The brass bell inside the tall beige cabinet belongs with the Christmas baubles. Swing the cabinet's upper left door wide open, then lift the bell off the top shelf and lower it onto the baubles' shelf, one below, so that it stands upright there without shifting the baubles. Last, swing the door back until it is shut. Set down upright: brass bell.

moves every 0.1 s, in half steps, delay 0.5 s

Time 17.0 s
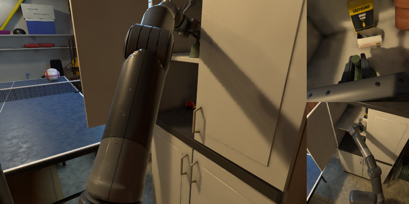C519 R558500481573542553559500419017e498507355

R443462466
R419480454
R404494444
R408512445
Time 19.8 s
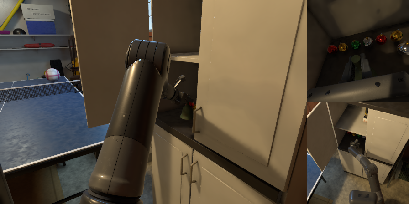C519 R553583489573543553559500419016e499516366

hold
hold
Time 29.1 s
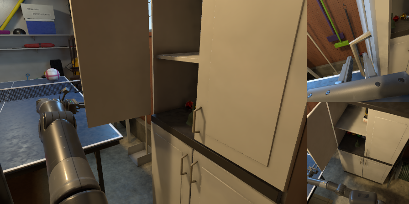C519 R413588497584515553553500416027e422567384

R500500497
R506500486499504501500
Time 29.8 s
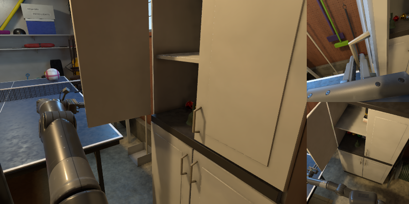C519 R413588497583515553554500416012e422567384

R568502406494526514500
R575502408496526516500e565420480
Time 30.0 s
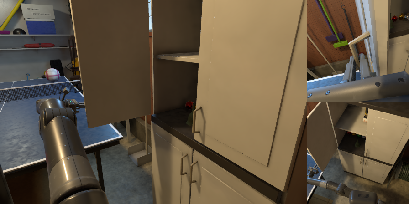C519 R414588494584516551552499415012e424563384

R580502413496524516500e569424479
R585502418496522513500e569428476
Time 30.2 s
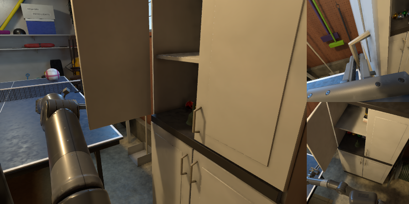C519 R417588488586519546547499412012e427555383

R589502425499518513500
R593502432497516511500
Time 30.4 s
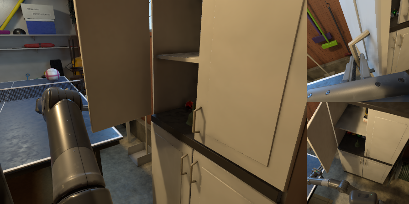C519 R423589479589524539540499408012e432546381

R595502439499514513500
R599502446499512513500
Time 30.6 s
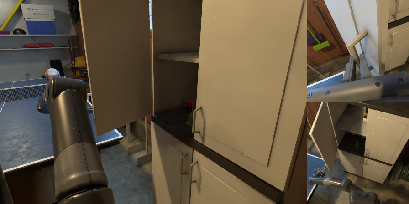C519 R430589469590529531533500406012e438537379

R602500452499508510500
R606500459499506510500
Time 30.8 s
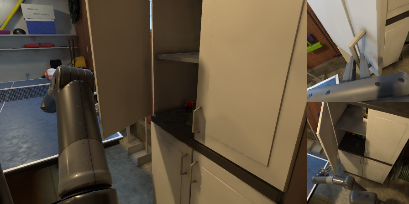C519 R439589461591534525526500404012e445529376

R607500466500504508500
R609500473500502508500
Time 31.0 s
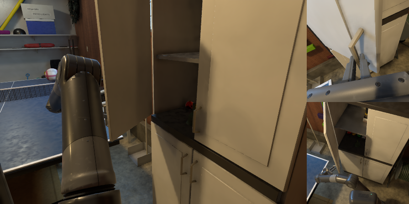C519 R448589454591537520522499402012e452522372

R609500481500500508500
R609500487500498508500e552472462
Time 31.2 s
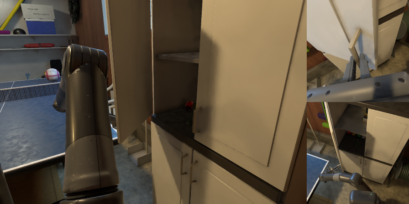C519 R458589448590541517518499402012e458516368

R609500495501494507500
R610500502500490506500
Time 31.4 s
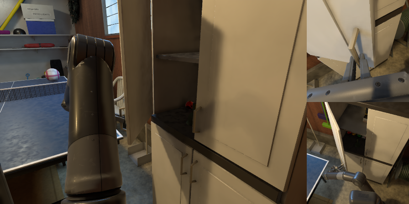C519 R469589444588544515517499401012e464511363

R610500511500488506500
R609500518500486506500
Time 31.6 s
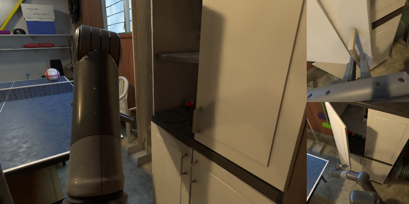C519 R480589440587547515517499401012e469506358

R605498525501484504500
R599498531501480504500
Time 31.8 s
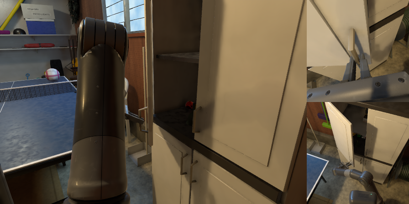C519 R491589439586549516518499402012e474503354

R586498532500480503500
R571498531501482501500
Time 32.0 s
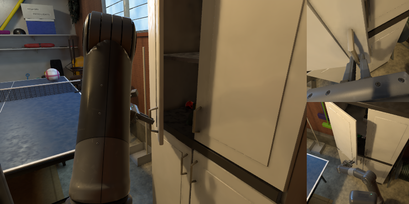C519 R502590439584551519522499403012e479501350

R550498524501488501500
R535498518501490501500
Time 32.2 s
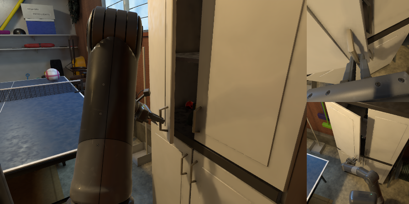C519 R514590440582552523527499404012e483500347

R521498513501494501500
R513498510501496501500
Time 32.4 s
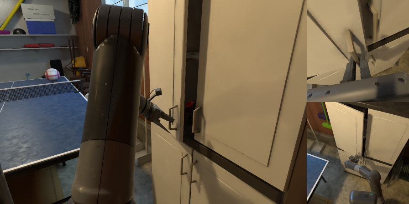C519 R525590443580553529534499406012e486499345

R504498504
hold
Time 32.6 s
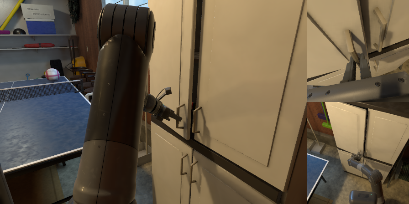C519 R532590446577554534541499409012e489499344

hold
R500498503500500500520
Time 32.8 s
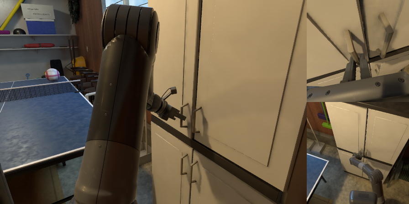C519 R536590448575554537545499411012e491499344

hold
hold
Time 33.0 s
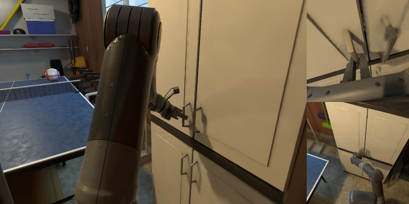C519 R538590449575554539546499411012e491499344

hold
hold
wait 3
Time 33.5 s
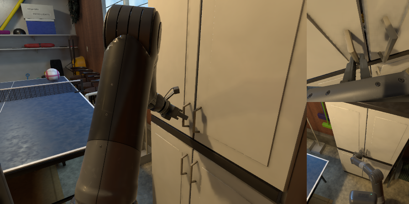C519 R538590449575554539546499411012e491499344

R491492494500500500504
R477482486
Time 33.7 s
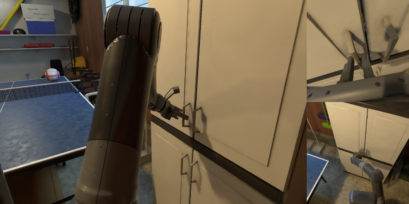C519 R538590449575554539546499411026e491499344

R456468476500500500514
R440458469
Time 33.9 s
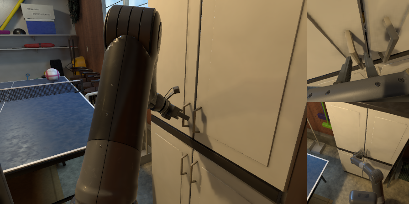C519 R538590449575554539546499411032e491499344

R431450462500500500530
R426446461
R432450464500500500538
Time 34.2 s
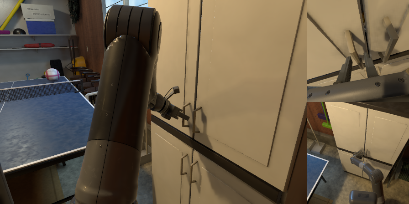C519 R538589449575554539546499411032e491499344

R446460472
R466476480
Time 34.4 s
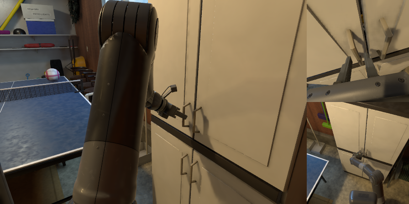C519 R532585446574554539547500412032e487496338

R486490492
hold
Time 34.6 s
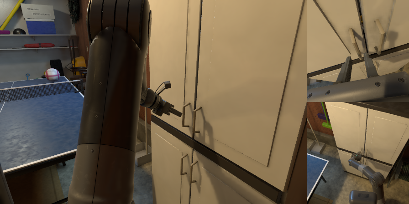C519 R527581443574554539547500412032e486495336

hold
R500498500
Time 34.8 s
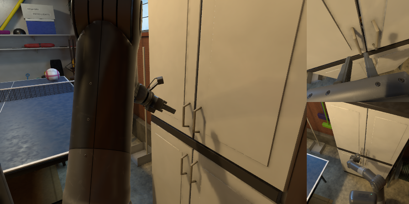C519 R519576439574554539547500412035e483492330

hold
hold
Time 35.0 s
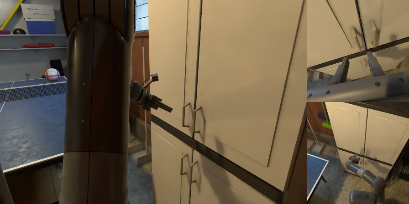C519 R515573437574554539547500412053e481491327

hold
hold
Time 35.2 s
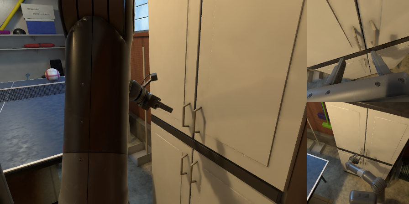C519 R515573437574554539547500412070e481491327

hold
hold
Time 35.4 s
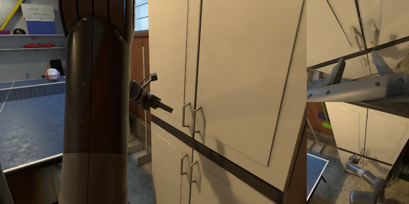C519 R515573437574554539547500412070e481491327

hold
hold
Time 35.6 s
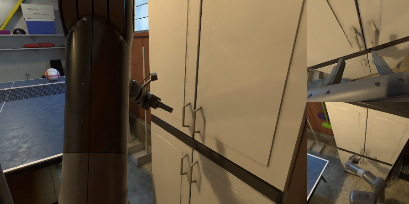C519 R515573437574554539547500412070e481491327

hold
hold
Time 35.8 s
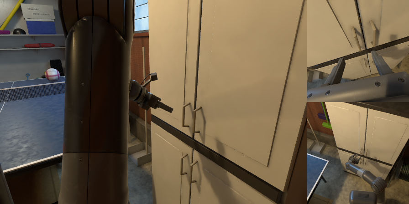C519 R515573437574554539547500412070e481491327

hold
hold
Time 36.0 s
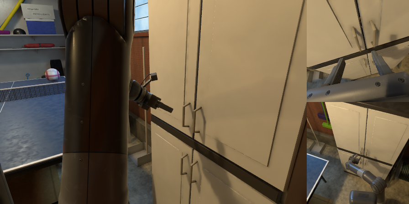C519 R515573437574554539547500412070e481491327

hold
hold
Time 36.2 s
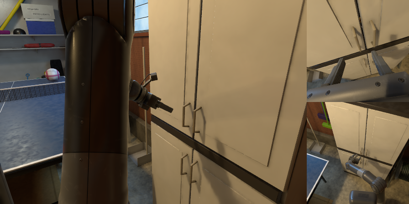C519 R515573437574554539547500412070e481491327

done
